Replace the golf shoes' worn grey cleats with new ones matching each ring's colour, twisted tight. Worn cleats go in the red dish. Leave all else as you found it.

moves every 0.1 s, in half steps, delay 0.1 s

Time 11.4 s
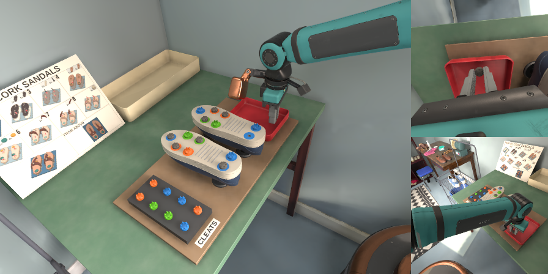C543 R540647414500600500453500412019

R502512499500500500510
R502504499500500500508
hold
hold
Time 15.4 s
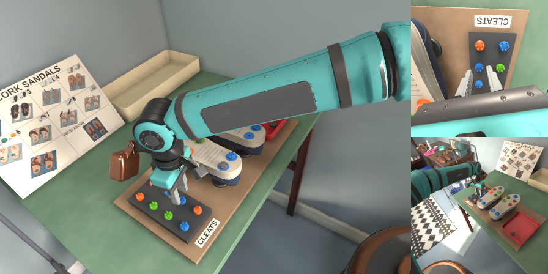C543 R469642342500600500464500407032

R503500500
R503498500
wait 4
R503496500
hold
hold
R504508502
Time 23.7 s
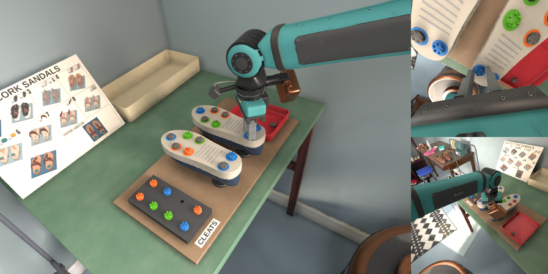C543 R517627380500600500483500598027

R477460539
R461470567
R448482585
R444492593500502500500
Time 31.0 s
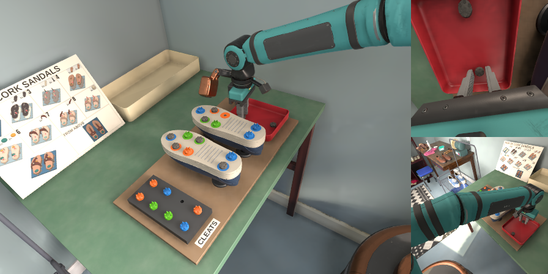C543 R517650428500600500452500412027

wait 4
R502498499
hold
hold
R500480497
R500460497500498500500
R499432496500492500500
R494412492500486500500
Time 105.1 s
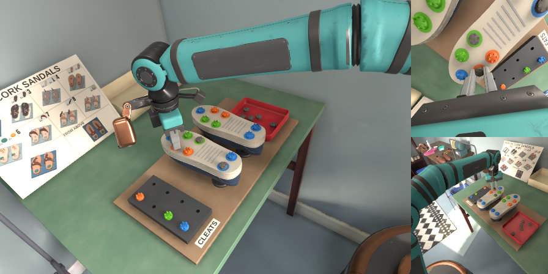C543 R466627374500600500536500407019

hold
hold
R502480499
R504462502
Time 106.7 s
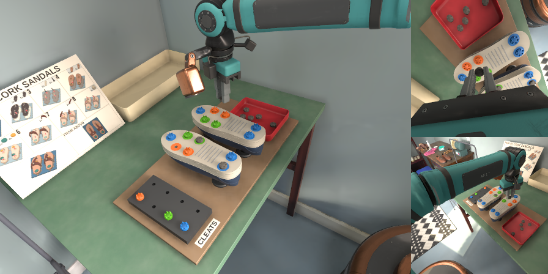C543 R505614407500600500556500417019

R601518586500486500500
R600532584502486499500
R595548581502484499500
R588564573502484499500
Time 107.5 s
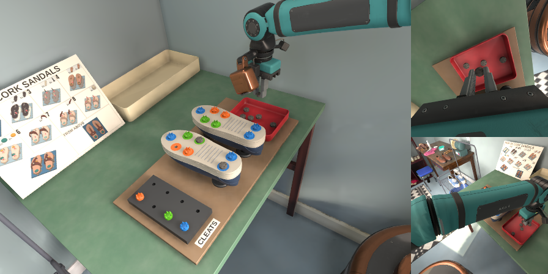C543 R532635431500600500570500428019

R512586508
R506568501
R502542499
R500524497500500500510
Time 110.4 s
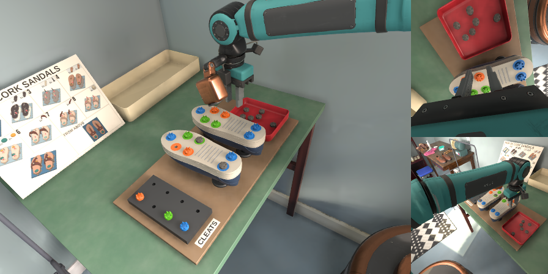C543 R506621407501600500570500428032

R396490401498502501500
R397494403498504501500
R397496403
R397500403500504503500
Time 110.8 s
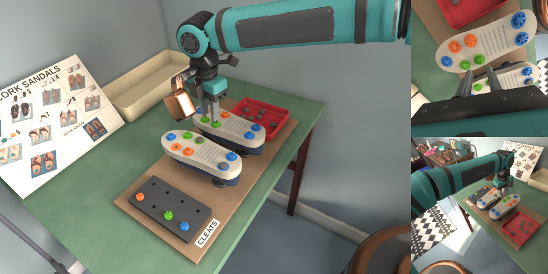C543 R488620391501600500568500427032

R397502403
R397506403500504503500
R397510403
R398516404498504501500
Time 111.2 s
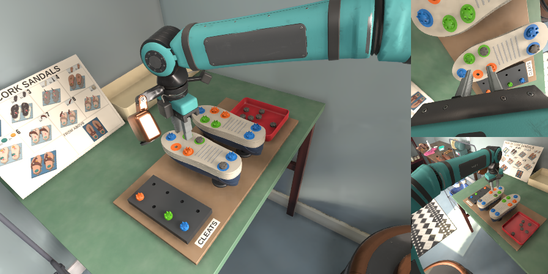C543 R470621374500600500567500425032

R398522404
R403532406500504500500
R406544411
R418558422500504500500
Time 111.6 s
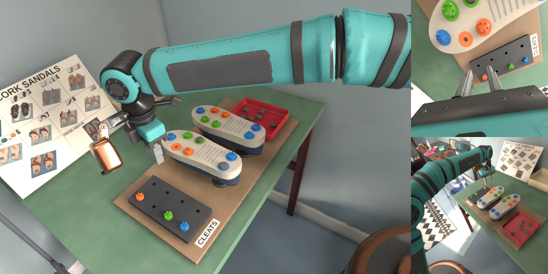C543 R453625358500600501565500424032

R432570437
R455574456498502501500
R474568474
R491550489
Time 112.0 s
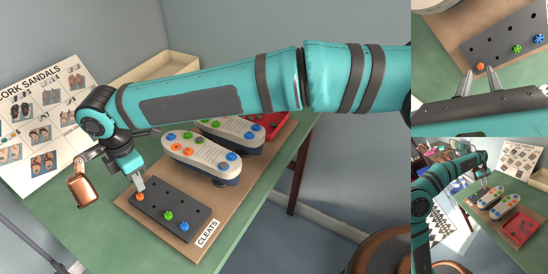C543 R441637348501600500564500423032

R499532496
R502514499
hold
hold
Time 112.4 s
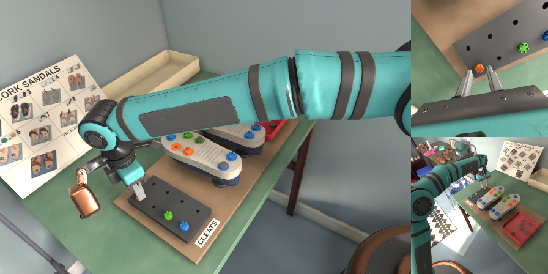C543 R441643347500600500564500423032

hold
R503498500
hold
R504498502
R504498502
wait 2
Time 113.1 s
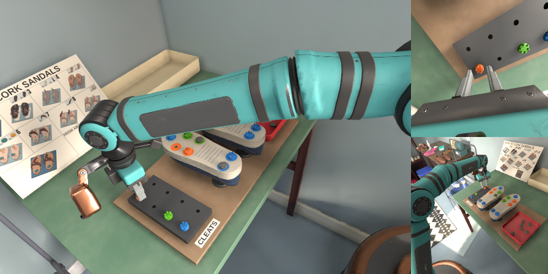C543 R441643347500600500564500423032

hold
R502508499
R502518499500502500500
R502522499
R503518500
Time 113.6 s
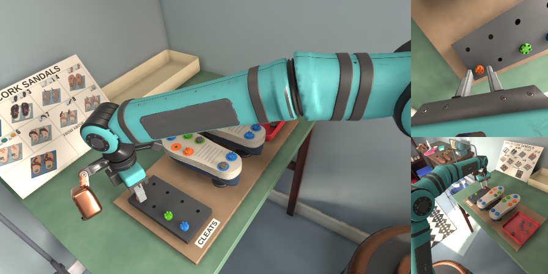C543 R441646347500600500563500423032

R503508500
R503502500
hold
R503496500501500502468
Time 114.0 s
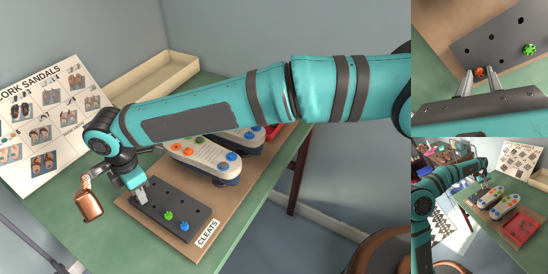C543 R441648347501600500563500422032

hold
hold
hold
R502496499
R502486499
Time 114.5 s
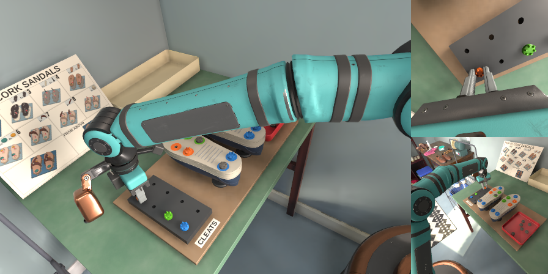C543 R441648347500600501563500422019

R502470499
R503448500500510500500
R505428503498520501500
R513406510500528500500
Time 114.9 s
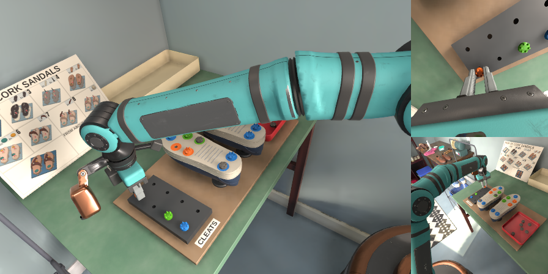C543 R441641347500600500559500420019

R522394521500532500500
R540394540500532500500
R556408558500532500500
R574436577500532500500
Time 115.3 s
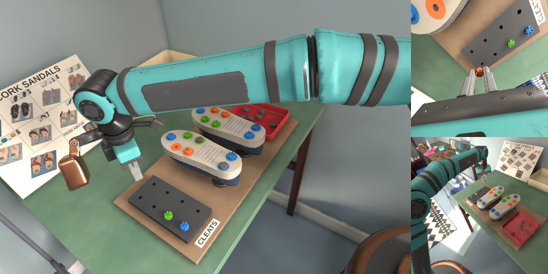C543 R445626351500600500546500411019

R583464585500532500500
R584486586500532500500
R580498582500530500500
R566508567
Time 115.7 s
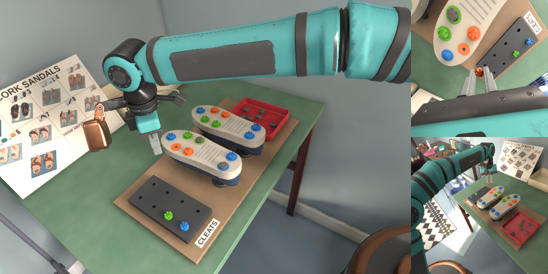C543 R458620365500600500528500404019

R551514551502510499500
R531516529
R516516513
hold
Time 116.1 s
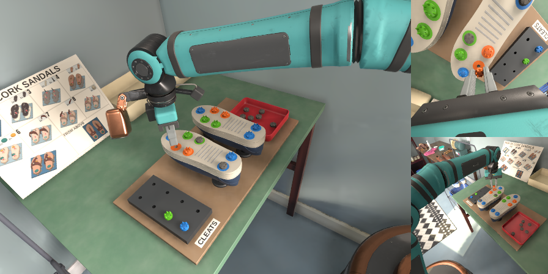C543 R466623374500600500521500402019

R503504500
hold
R503498500
hold
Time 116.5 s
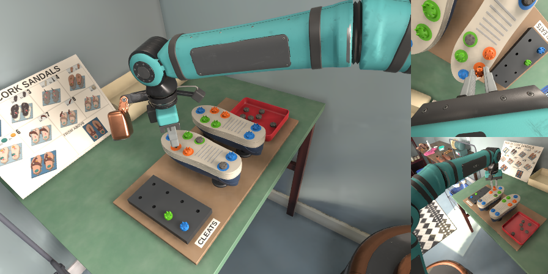C543 R466624374500600500521500402019

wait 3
R502496499
hold
hold
R503504500
R504512502
R504516502
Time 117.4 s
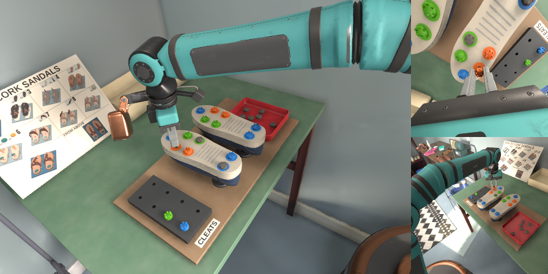C543 R466625374500600500521500402019

R503514500
R502512499
R503510498500508500500
R504506499500542500500
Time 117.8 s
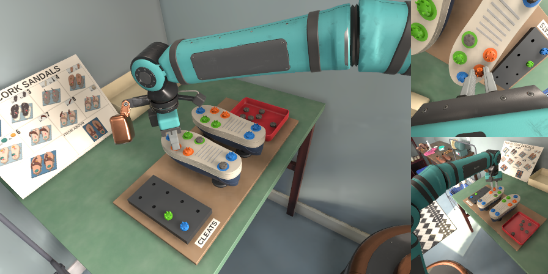C543 R466628374501600500521500402019

R503500500500582503500
R502500499501614502500
R502500499501632502500
R502500499501638502500
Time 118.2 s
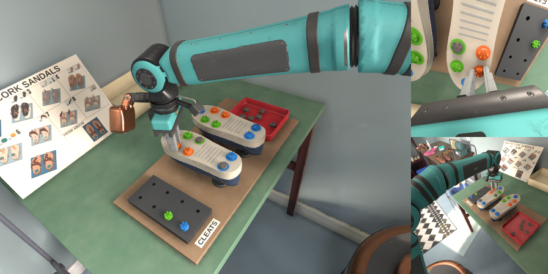C543 R466628374500600500474500403019

R502500499501640502500
R502498499501640502500
R502498499501640502500
R502498499501640502500
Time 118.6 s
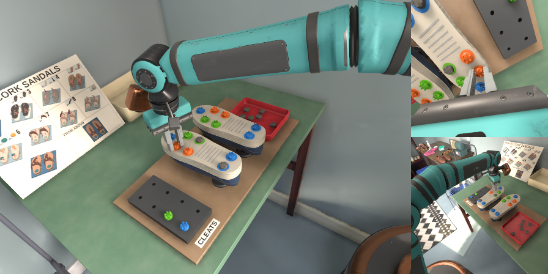C543 R466628374500600500411500453019

R502498499500640500500
R502498499500640500500
R502498499500640500500
R502498499500640500500
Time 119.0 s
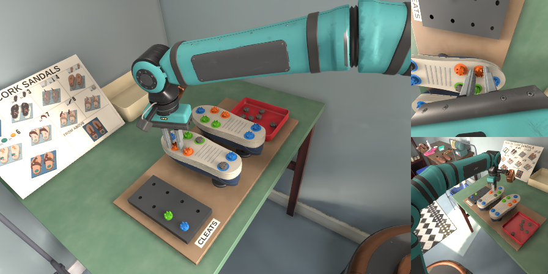C543 R466628374500600500406500534019

R502498499500638500500
R502498499500624500500
R502498499500602500500
R502498499500572500500
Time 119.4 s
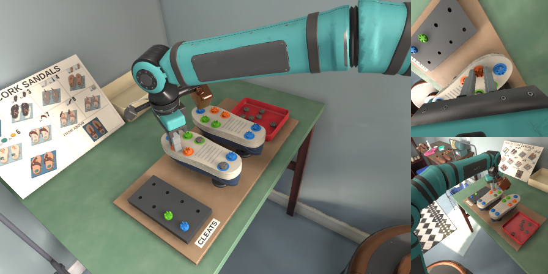C543 R466629374500600500457500590019

R502498499500548500500
R502498499500526500500
hold
hold
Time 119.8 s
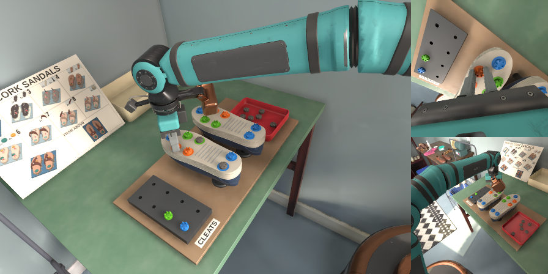C543 R466629374500600500482500598019

hold
R502496499500502500510
R502496499500500500508
R503494500
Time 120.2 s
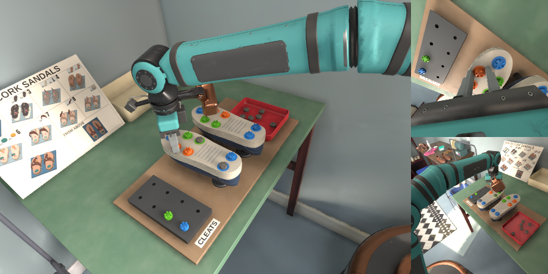C543 R466629374500600500483500599027

R503490500
R503480500
R506468501500500500505
R521458504
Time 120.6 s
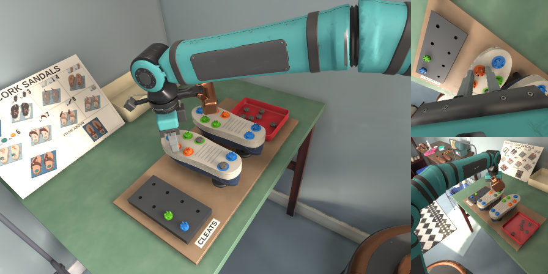C543 R466627374500600500483500599027

R540454512
R563464519
R579480522
R576500521
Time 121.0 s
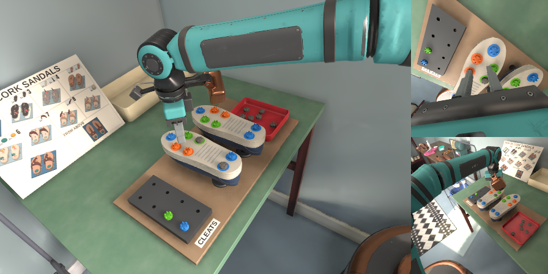C543 R474621376500600500483500599032

R562510517
R539516510
R519516505
hold
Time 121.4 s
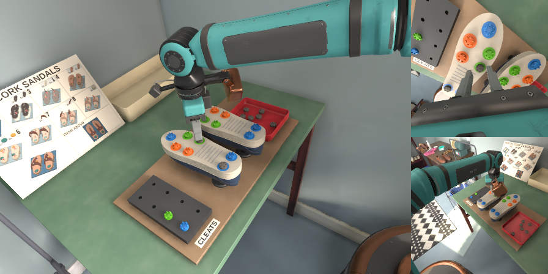C543 R482623378500600500483500599032

hold
hold
hold
R503508500
R503520500500502500500
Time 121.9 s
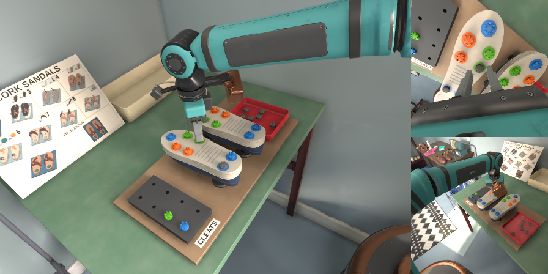C543 R482624378500600500483500599032

R503524500
R503520500
R504510499
hold
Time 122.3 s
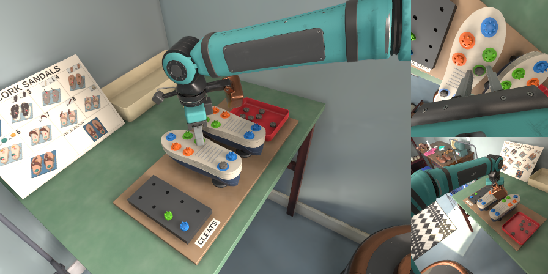C543 R482628379500600500484500599032

hold
R503498500500500500468
hold
hold
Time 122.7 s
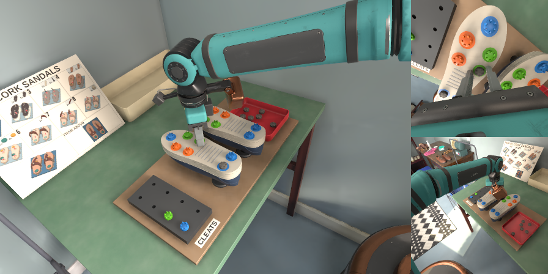C543 R482628378500600500484500599021

hold
R502498499500496500500
R502496499500472500500
R502496499500442500500
R502496499500408500500
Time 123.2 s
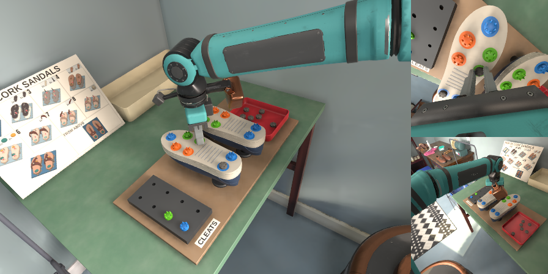C543 R482628379501600500480500598019

R503496500500384503500
R503494500498370501500
R502494499498366501500
R502494499500366500500
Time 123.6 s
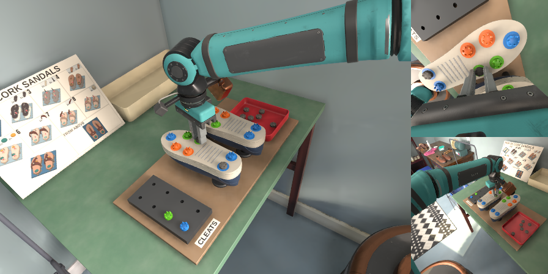C543 R482628379500600500421500561019

R502494499501364502500
R502494499498364501500
R502494499498364501500
R503494498498364501500
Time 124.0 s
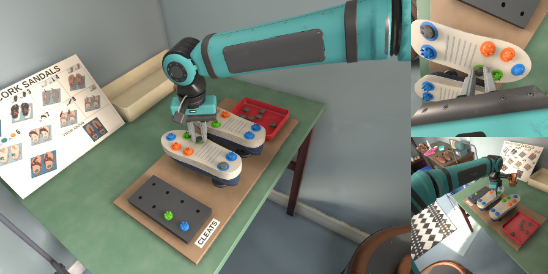C543 R482628379500600500400500496019

R504494499498364501500
R504492499500364500500
R504492499500366500500
R504492499500366500500
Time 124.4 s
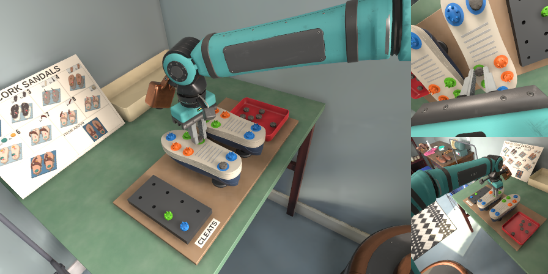C543 R482628379500600500433500426019

R504492499499366498500
R504492499499376498500
R504490499499392498500
R504490499500428500500
